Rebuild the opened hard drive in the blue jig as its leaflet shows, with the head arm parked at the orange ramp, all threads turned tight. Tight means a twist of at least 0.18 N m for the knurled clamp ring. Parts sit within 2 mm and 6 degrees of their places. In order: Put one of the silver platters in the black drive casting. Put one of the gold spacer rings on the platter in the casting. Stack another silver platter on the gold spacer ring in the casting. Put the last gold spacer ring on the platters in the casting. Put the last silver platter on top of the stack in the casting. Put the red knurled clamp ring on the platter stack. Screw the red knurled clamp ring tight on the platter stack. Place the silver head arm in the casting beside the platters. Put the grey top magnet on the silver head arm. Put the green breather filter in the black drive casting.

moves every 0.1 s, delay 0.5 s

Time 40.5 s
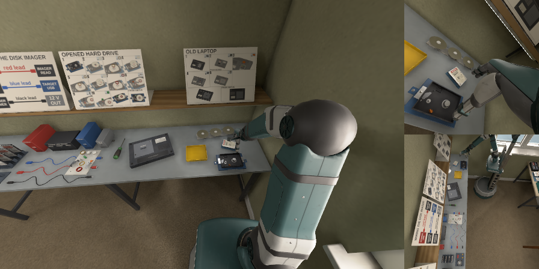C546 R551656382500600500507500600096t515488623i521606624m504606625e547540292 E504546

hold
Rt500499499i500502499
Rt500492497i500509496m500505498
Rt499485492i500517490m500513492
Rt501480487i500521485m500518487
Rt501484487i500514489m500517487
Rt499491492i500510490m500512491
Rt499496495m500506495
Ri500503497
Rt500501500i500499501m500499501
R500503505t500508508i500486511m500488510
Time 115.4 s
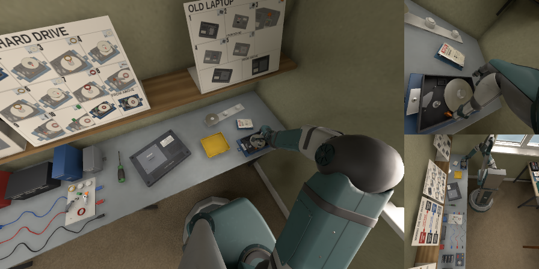C562 R586682342502600502530497595071t515487623i516601625m506545578e564557266 E568562

R470498508503503507500t500511494i500490487
R462498511504504508500t500512487i501488482
R459499512504504509500t501511485i501491486
R457502512503504510500t500504491i501498494
R457507512503504510500t500501497i500501500
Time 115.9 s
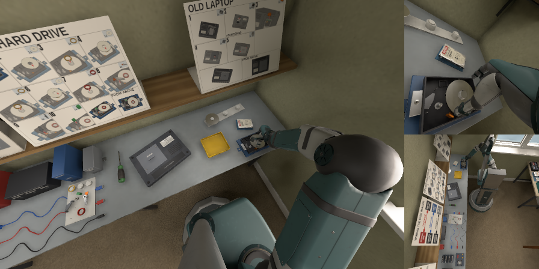C562 R584682343500600503531497595053t515499624i515591625m506544575e563557266 E568562

R457511512503504510500t500504498i500498499m500500498
R458513512503504510500t500503497i500499499m500500499
R464511510502504509500t500502500
R474508507501503507500t500501499m500500501
R484505504
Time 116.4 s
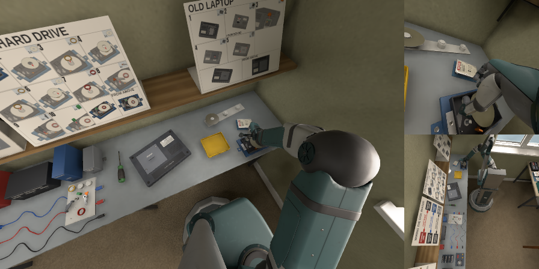C562 R563682349485598510538497592031t516514609i516577608m506544575e554558270 E568562

hold
R498500500501500500500
hold
hold
hold
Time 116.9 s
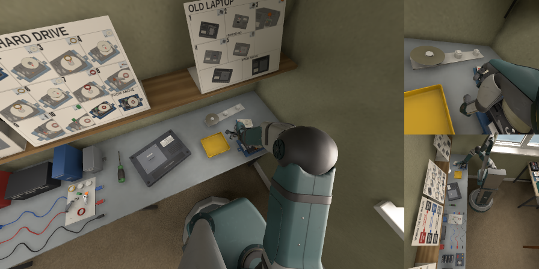C562 R545688354472595514544500590028t516517607i516577607m506544574e548563274 E568562

B496500500
B490500500
B485500500
R499499500500500500500 B480500500
R500500500 B475500500
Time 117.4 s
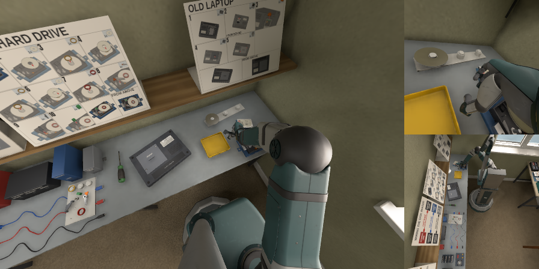C562 R544688354471595515544500590027t516518607i516577607m506544574e547563274 E568562

B470500500
B465500500
B460500500
B456500500
B452500501
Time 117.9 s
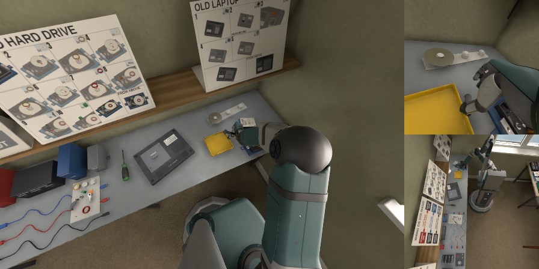C562 R544688354471595515544500590027t516518607i516577607m506544574e547563274 E568562

B448500501
B444500500
B440500500
B437500500
B434500500
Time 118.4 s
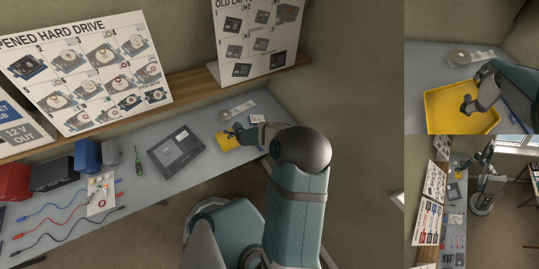C562 R544688354471595515544500590027t516518607i516577607m506544574e547563274 E568562

B432500500
B429500501
B428500501
B426500500
B425500500
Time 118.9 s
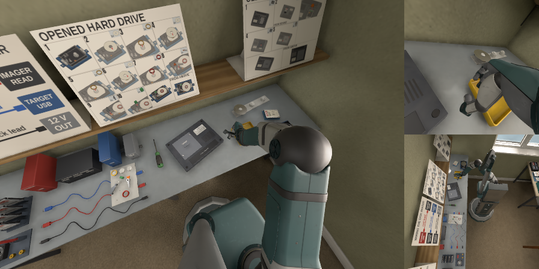C562 R544688354471595515544500590027t516518607i516577607m506544574e547563274 E568562

B423500500
B423500501
B423500500
B424500500
B423500500
